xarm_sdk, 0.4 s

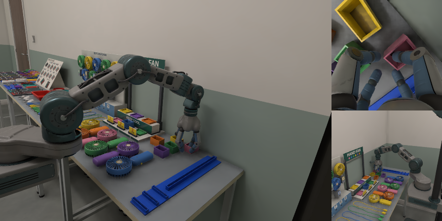R 662 -230 33, 0 0 -100, 1 -100 0, 39, tips 0 -29 157, 29 0 157, 0 29 157, -29 0 157. Base. Camera -7 -760 464, 67 68 -30, 73 -68 7
arm.set_servo_cartesian([662.2, -229.5, 33.2, -179.9, 0.0, 0.3])
arm.set_gripper_position(209)
arm.move_thumb(0.0, -29.3, 157.4)
arm.move_index(28.9, 0.0, 157.4)
arm.move_middle(0.0, 29.1, 157.5)
arm.move_ring(-29.2, 0.0, 157.4)
base.move(0.0, 0.0, 0.0)

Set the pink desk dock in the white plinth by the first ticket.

arm.set_servo_cartesian([662.2, -229.5, 33.3, -179.9, 0.1, 0.4])
arm.set_gripper_position(120)
arm.move_thumb(0.0, -20.3, 157.4)
arm.move_index(20.3, 0.0, 157.4)
arm.move_middle(0.0, 20.4, 157.5)
arm.move_ring(-20.5, 0.0, 157.4)
